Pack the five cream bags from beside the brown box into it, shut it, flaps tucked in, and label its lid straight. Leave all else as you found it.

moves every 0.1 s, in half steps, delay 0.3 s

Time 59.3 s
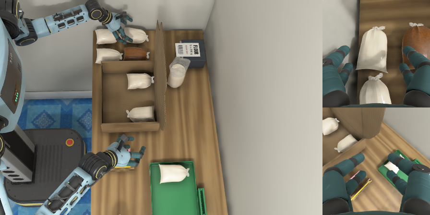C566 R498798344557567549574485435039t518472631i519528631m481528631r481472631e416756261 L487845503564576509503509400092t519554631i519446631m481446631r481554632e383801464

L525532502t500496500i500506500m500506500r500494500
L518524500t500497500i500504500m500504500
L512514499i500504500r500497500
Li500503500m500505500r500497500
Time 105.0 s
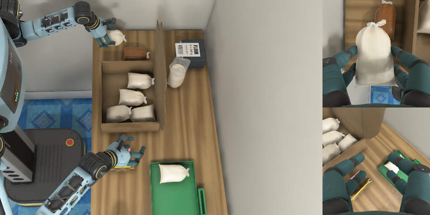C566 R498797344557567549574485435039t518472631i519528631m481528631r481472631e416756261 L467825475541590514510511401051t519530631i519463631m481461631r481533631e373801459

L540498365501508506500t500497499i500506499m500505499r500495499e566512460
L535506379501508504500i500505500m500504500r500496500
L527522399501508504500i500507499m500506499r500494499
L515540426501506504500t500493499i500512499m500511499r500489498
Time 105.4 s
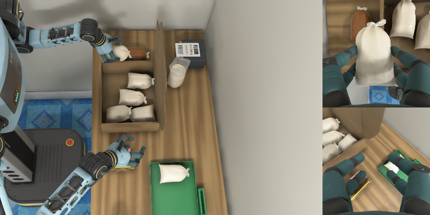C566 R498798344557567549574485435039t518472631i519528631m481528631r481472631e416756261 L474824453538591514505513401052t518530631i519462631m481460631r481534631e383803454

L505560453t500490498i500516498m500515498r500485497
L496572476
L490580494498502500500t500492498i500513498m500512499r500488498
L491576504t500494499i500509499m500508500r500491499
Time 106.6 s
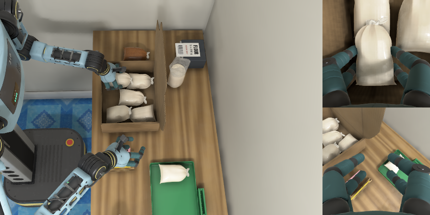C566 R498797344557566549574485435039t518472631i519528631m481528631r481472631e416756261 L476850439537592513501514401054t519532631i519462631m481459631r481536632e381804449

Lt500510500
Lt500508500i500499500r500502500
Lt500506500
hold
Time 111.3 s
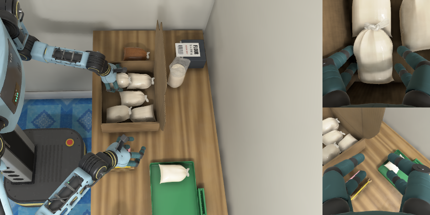C566 R498797344556567549574485435039t518472631i519528631m481528631r481472631e416755261 L476850439536592513501514401072t519544631i519456631m481455631r481544631e382804449

R497434503e502442500 L497432503e502444501
R496440501e500444500 L499438502e502446500
R498444500e500448500 L498444500e502446500
R498446500e500448500 L500448500e502446500
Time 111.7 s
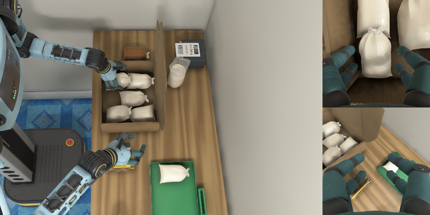C566 R498788344557566549574485435039t518472631i519528631m481528631r481472631e416746260 L476842439536592513501514401073t519545631i519456631m481455631r481544631e382795449

R499446502e500448500 L498448500e502446500
R499450502e500448500 L499450502e502446500
R499460502e500452502 L499460502e500446500
R496476501 L498476500
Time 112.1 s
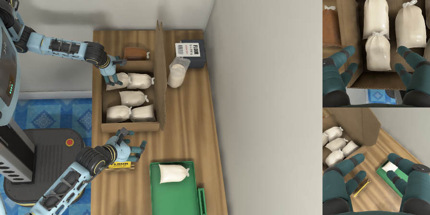C566 R498779344556567549574485435039t518472631i519528631m481528631r481472631e416737260 L476832439536592513501514401073t519545631i519456631m481455631r481544631e382786449

hold
hold
hold
R499496502
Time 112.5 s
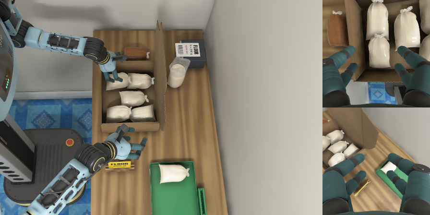C566 R498773344556567549574485435039t518472631i519528631m481528631r481472631e416731261 L476826439536592513501514401073t519545631i519456631m481455631r481544631e382780449

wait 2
B498500502
B489502513
B476505528
L491496504 B469507536
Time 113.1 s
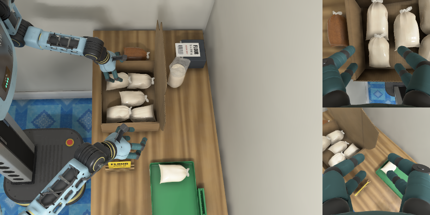C566 R498773344556567549574485435039t518472631i519528631m481528631r481472631e416731261 L476826439536592513501514401073t519545631i519456631m481455631r481544631e382780449

B473506530
R491496504500500498500 B486503515
hold
R523510493
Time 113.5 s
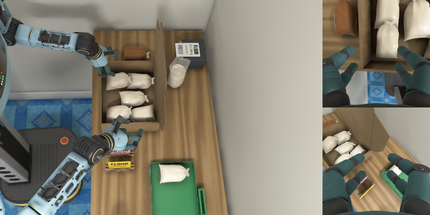C566 R491773356552566553579485441039t518472631i519528631m481528631r481472631e415731266 L461826449535592516509514401073t519545631i519456631m481455631r481544631e364780451

hold
hold
hold
hold
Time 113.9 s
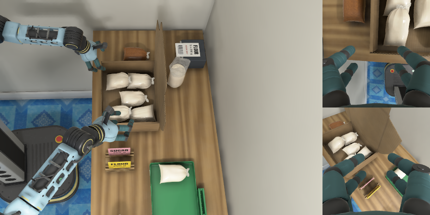C566 R490773358552566554580485442039t518472631i519528631m481528631r481472631e415731267 L459826450534592517510514402073t519545631i519456631m481455631r481544631e364780451

hold
hold
hold
hold
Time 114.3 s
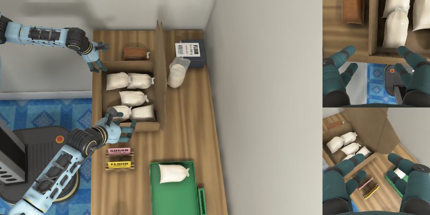C566 R488772358552566554580484442039t518472631i519528631m481528631r481472631e415731267 L457826450535592517510514401073t519545631i519456631m481455631r481544631e363780451

hold
hold
hold
hold
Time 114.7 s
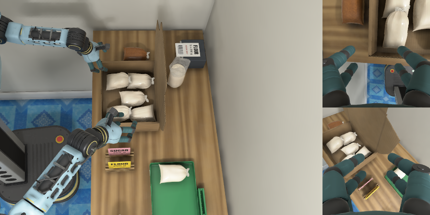C566 R490773358552566554580485442039t518472631i519528631m481528631r481472631e415731267 L459826450534592517510514402073t519545631i519456631m481455631r481544631e363780451

hold
hold
hold
hold
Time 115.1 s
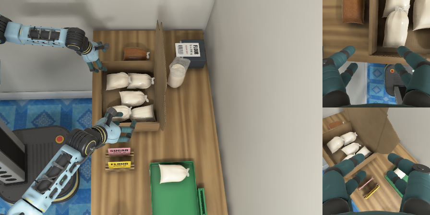C566 R489773358552566554580484442039t518472631i519528631m481528631r481472631e415731267 L458826450534592517510514402073t519545631i519456631m481455631r481544631e363780451

hold
hold
hold
hold
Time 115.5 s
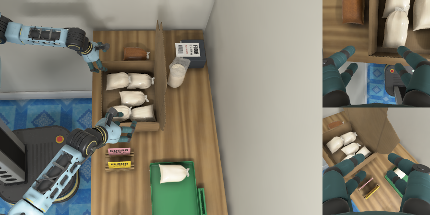C566 R489773358552566554580484442039t518472631i519528631m481528631r481472631e415731267 L458826450534592517510514402073t519545631i519456631m481455631r481544631e363780451

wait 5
R500504500500498500500 L506490507500506498500t500490500i500511500m500510500r500489500
R501510498500496498500 L513478513501514498500t500488500i500512500m500512500r500488500
R505518497501492498500 L525462521501526496500t500488500i500512500m500511500r500488500
R509524494501488498500 L534448529501536496500t500497500i500502500m500503500r500498500
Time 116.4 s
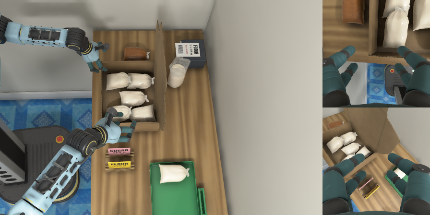C566 R489773358552566554580484442039t518472631i519528631m481528631r481472631e415731267 L458826450534592517510514401072t519544631i519456631m481456631r481544631e363780451

R510528491501486498500 L541438534501542494500t500496499i500507499m500507499r500493499
R512530491501486498500 L544432539502546491500t500496500i500505500m500505500r500495500
R510532491501484496500 L546432538502548491500m500505500
R512532489501484496500 L547432540502548491500t500497500i500504500m500505500r500496500
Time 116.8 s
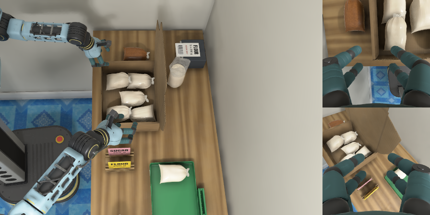C566 R490776357550565557583484446039t518472631i519528631m481528631r481472631e415731267 L463820454538592512495515401050t519533631i519467631m481466631r481533631e367779457

R512532489501486496500 L546430538503548493500t500492499i500511498m500512498r500489498
R512532489501486498500 L547430540503546493500t500499500i500501500m500501500r500499500
R512532489501486498500 L546430538502546491500t500501500i500498500m500498500r500502500
R512532489501486496500 L546430538502548491500i500495501r500505501
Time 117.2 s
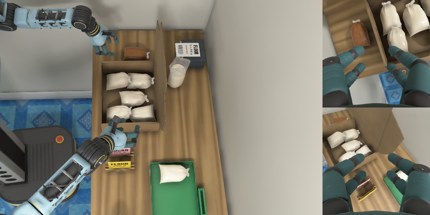C566 R493782355546564562587483454039t518472631i519528631m481528631r481472631e415732267 L471808459544590502469517406040t519528631i519472631m481472631r481528631e373776467

R514532490501486496500 L548432538502548491500
R517532492501484496500 L550432537502548491500
R525530494500484498500 L554434539500548492500
R534526498500486498500 L560438537500548492500
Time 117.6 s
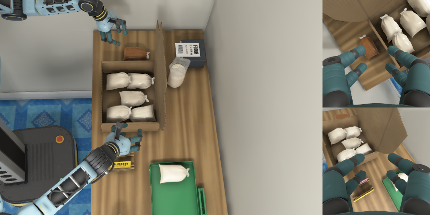C566 R495787354541563566590481461039t518472631i519528631m481528631r481472631e416735269 L479797466547588491446520418039t519528631i519473631m481473631r481527631e381771475

R548524503501486496500 L568442535502546491500
R559522507501488496500 L576448533502546491500
R571518512501488496500 L584452532502546491500
R582516516500488498500 L589458530502546491500
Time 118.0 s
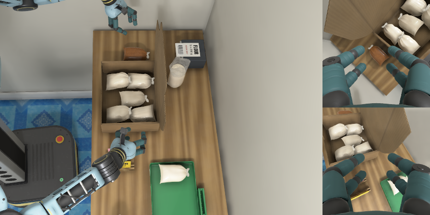C566 R500792353536562570593480469039t518472631i519528631m481528631r481472631e419740273 L489787471546586478426523436040t519528631i519472631m481472631r481528631e393763480

R587514519500488498500 L591460528502546491500
R585510519501490498500 L586464525503542493500
R570506516501492498500 L571470520503534493500
R548504513 L548478513503524495500
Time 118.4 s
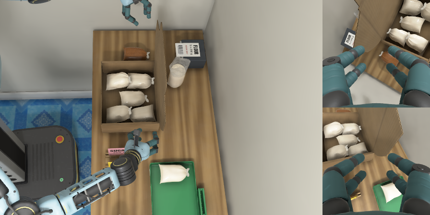C566 R512796355532561573595479476039t518472631i519528631m481528631r481472631e428746284 L503779477542584467413527458040t519528631i519472631m481472631r481528631e409751480

R527502508500498498500 L524486507503514495500
hold
hold
L496498499502500500500
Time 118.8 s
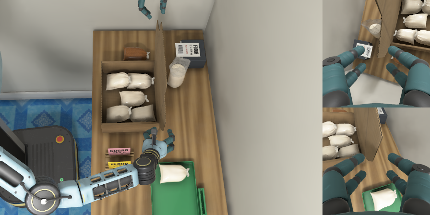C566 R524797358528560575596479481039t518472631i519528631m481528631r481472631e436748295 L515775480537583460408530476040t519528631i519472631m481472631r481528631e422735476

hold
L498500499
hold
hold
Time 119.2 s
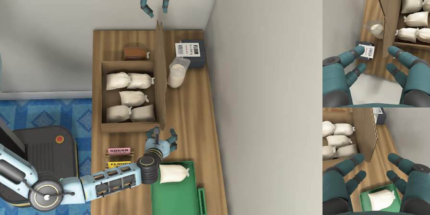C566 R525797358529560575596478481039t518472631i519528631m481528631r481472631e436748296 L516774480538583460408531478040t519528631i519472631m481472631r481528631e423734476

hold
hold
hold
R496498501 L491498498
hold
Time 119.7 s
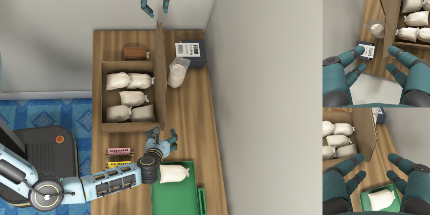C566 R525797358529560575596478481039t518472631i519528631m481528631r481472631e436748296 L516774480537584460407531478040t519528631i519472631m481472631r481528631e423734476

hold
hold
hold
hold
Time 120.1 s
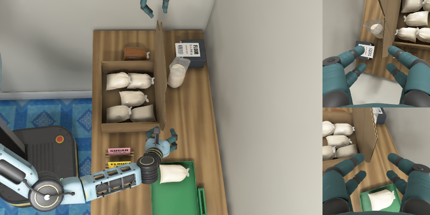C566 R525797358529560575596478481039t518472631i519528631m481528631r481472631e436748296 L516774480537584460407531478040t519528631i519472631m481472631r481528631e422735476

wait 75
R496504517t500501500i500499500m500498500r500501500 L495516489i500501500m500501500r500499500
R494510536t500504499i500493499m500493499r500507499 L495534481t500496499i500506499m500506499r500494499
R494516553t500505500i500495500m500495500r500505500 L497550472t500496500i500505500m500504500r500495500
R493518559t500505500i500495500m500495500r500505500e514504532 L497558470t500496500i500505500m500504500r500495500
R492518553t500504500i500496500m500495500r500504500 L497552470t500496501i500504501m500504501r500496501
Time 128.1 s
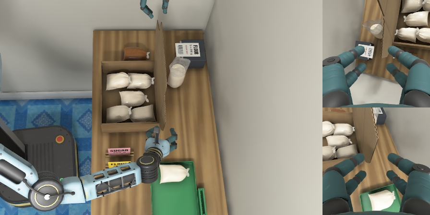C566 R524798360529560575596478481037t518473631i519527631m481526631r481474631e436748297 L515777479537584460408531478038t519527631i519473631m481474631r481527631e422736476

R494514545t500505500i500495500m500495500r500505500 L496546474t500496500i500504500r500496500
R494512534t500505500i500495500m500495500r500505500 L497534478t500496500i500505500m500504500r500495500
R492508529t500504500i500495500m500495500r500504500 L495530481t500495500i500505500m500505500r500495500
R494504520t500504500i500495500m500495500r500505500 Li500505500m500505500r500495500
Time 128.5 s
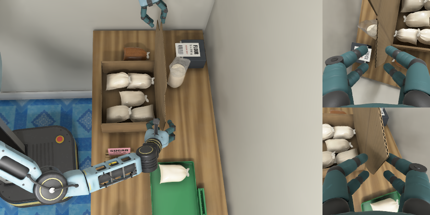C566 R524801369529560575596478481025t518479631i519521631m481520631r481479631e438749301 L516786474537584460407531478027t519522631i519479631m481479631r481521631e421740474

Rt500505500i500495500m500495500r500505500 L496510493t500496500i500505500m500505500r500495500
Ri500495500m500495500 Lt500495500i500505500m500505500r500495500
Rt500505500i500495500m500495500r500505500 Lt500495500i500505500m500505500r500495500
Rt500505500i500495500m500495500r500505500 Lt500495500i500505500m500505500r500495500
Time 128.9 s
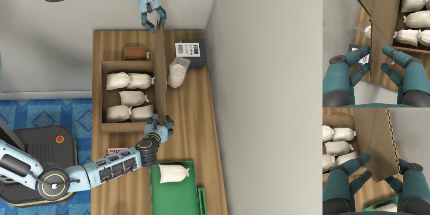C566 R523803373529560575596478481014t518485631i519515631m481515631r481485631e438750303 L516790472537584460407531478016t519517631i519484631m481484631r481516631e421742472

Rt500505500i500495500m500495500 Lt500495500i500505500m500505500r500495500
Rt500505500i500495500m500495500r500505500 Lt500495500i500505500m500505500r500495500
Rt500501500i500495500m500499500r500505500 Lt500495500i500505500m500505500r500495500
Rt500499500i500500499r500502500e500506510 Lt500499500i500501500m500501500r500499500
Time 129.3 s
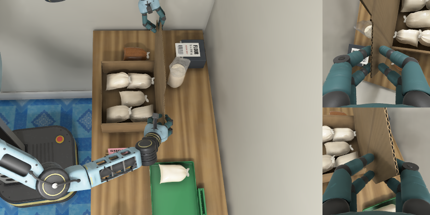C566 R524803373529560575596478481003t518491631i519510631m481510631r481490631e439750304 L516790472537584460407531478005t519511631i519490631m481489631r481510631e421742472

Rt500505498i500493497m500492497r500505498e494518520 Lt500496498i500507497m500507497r500493497
Rt500509496i500487493m500486493r500511494e488530527 L496498499t500493496i500513493m500513493r500487493
Rt500512494i500483491m500482491r500516491e484536535 Lt500490495i500517491m500517491r500484491
Rt500511495i500484492e484536539 Lm500516492
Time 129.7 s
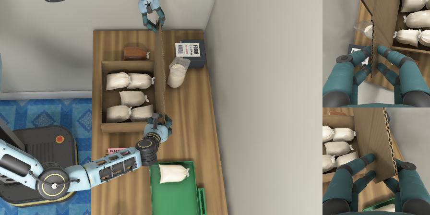C566 R524803373529560575596478481001t518491631i519509631m481509632r481492632e438751304 L516790472537584460407531478001t519508631i519491632m481491632r481508632e421742472

Rm500484492e483534543
R493500497500504500500t500509496 L491496498499494502500r500486493
R487500499500510502500 L487496497499488504500
R480500501499518506500 L480496494498478509500
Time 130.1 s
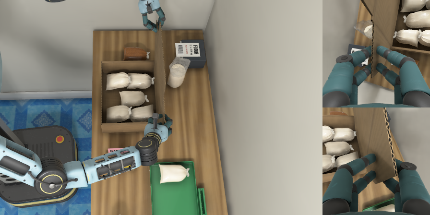C566 R524803373528560575596478481000t518493630i519507631m481507631r481493630e435757309 L516790472537584460407530478000t519507630i519492631m481492631r481507630e421742472

R471500501500526510500 L476496493497468513500
R468500503503532512500 L471496492495460515500
R464500504503534514500 L469496491494458518500
R463500509505536513500e459526485 L468496487492456516500
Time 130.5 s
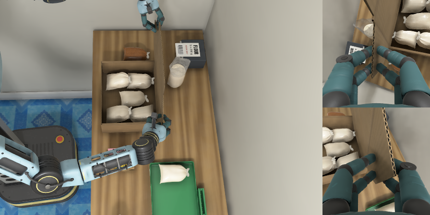C566 R522803373533561572594481473000t518493630i519507631m481508631r481493630e431761308 L514790472537585463409526468000t519507630i519493631m481492631r481507630e418746473

R463500511507536513500i500486493r500513494 L470496485487456515500i500513493
R462500515511536512500 L469498483487454513500
R463502517511536512500 L469498481485454514500
R461502519512536509500 L468498479484454512500
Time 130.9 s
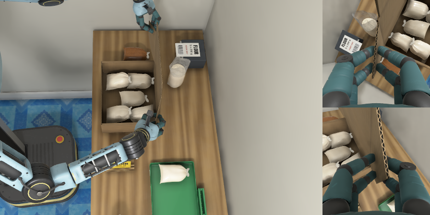C566 R517803374542562566588488454000t518492630i519506630m481508631r481494630e424765304 L510790470538587469418516445000t518508631i519494630m481492631r481506630e413752474

R462504521514536507500 L468500477482456510500
R462506521517536502500 L465502475479456507500
R460506524518536500500 L465502473478456503500e459536493
R461508526518534498500 L463504472476456502500
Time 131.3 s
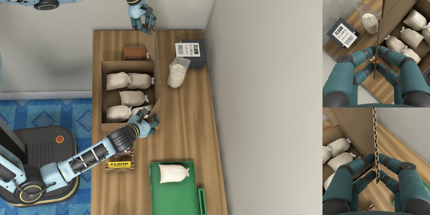C566 R512803376552561560577496437000t518492630i519506630m481507631r481493630e416770304 L505791468539587471434505425000t518508631i519494630m481492631r481506630e408757473

R461510528520534497500 L463506472475458500500
R463512527521534495500 L463508472474458496500
R461514528522532491500 L463512472473460492500
R461518528523530486500t500511495r500515492 L460514470473462488500
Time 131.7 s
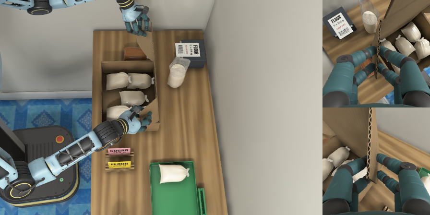C566 R506805380564555554563503422000t518492631i519506630m481507630r481493631e405776310 L500792464545584471455494411000t518508631i519494630m481492631r481506630e400764472

R461520526524530482500 L458518471472462486500
R461526526523528476500 L454524472475466481500
R458532522520526471500 L448530473478470474500
R457540516516520465500 L444538478485478471500t500490495i500512495
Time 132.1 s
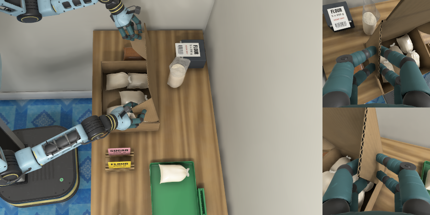C566 R501807384576544548548510413000t518492631i519506630m481506630r481492631e391780321 L494794460556577471476482405000t518508631i519494630m481492631r481507631e389772467

R457544510511512460500i500488495m500486494 L442544483491488469500
R460548505507504459500 L446548488497496468500
R464550502504500458500 L449552492501500469500
R467552500502498458500 L451554493503502469500
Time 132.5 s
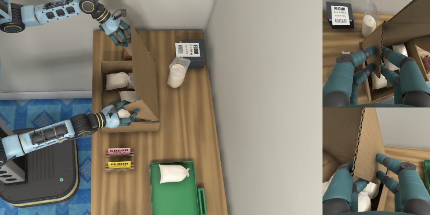C566 R495812386588524541539511409000t518492631i519506630m481506630r481492631e379780332 L486799457571564473486475404000t518508631i519494629m481492631r481507631e372778460

R473552498501496461500 L455556494505504470500i500510496r500485492
R479548497498494467500 L462550497504504474500
R485538497498494474500 L473540498504504483500t500491496i500509496m500513493r500487493
R491526498498496482500i500487494m500488494 L483528498504502489500t500496499i500504499m500506498r500495498
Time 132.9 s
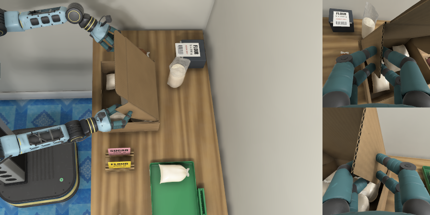C566 R490819386591502541541504409000t519492631i519506630m481506630r481492631e381780333 L478807456582550473481479404000t518508631i519494629m481492631r481507631e358778457

R496516499 Lt500501500i500499500m500499500r500501500
Lt500503500i500497500m500498500r500503500
Lt500504499i500495500m500496499r500505499
Lt500507500i500492501m500494499r500508500
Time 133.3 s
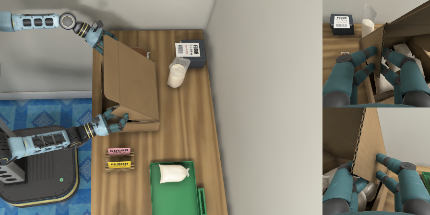C566 R487823385590491543543498410000t519492631i519506630m481506630r481492631e386780333 L474812456586543473479483404000t518509631i519494629m481491631r481508631e352777458

Rt500512494m500488495r500517491 Lt500505500i500491501m500494499
Li500494501m500496500
Li500498501m500499500
hold
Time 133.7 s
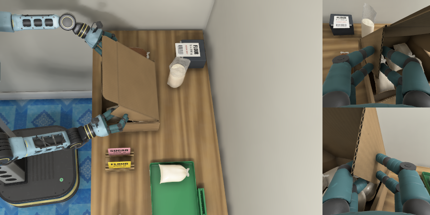C566 R487823385590491543543498410000t519492631i519506630m481506630r481492631e386780333 L474813456586543473478483404013t518516631i519486630m481485631r481514631e352777458

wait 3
L502500501
L504502501
hold
hold
Ri500488495m500489496
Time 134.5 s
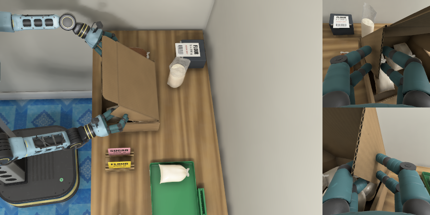C566 R487824385590491543543498410000t519492631i519506630m481506630r481492631e386780333 L474813456586543473478483404016t518516631i519484631m481484631r481516631e353777458

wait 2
L483490498
L465480498
L446470496
L437464496502502501500t500507501i500493500m500493501r500506500
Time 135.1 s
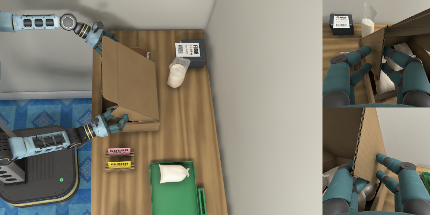C566 R487824385590491543543498410000t519492631i519506630m481506630r481492631e386780333 L474813456586543473478483404016t518516631i519484631m481484631r481516631e353777458

L436452501505506503500t500512501i500488500m500488501r500512500
L443440509512512505500t500511500
L449422520518520508500m500493500
L456408531525526511500
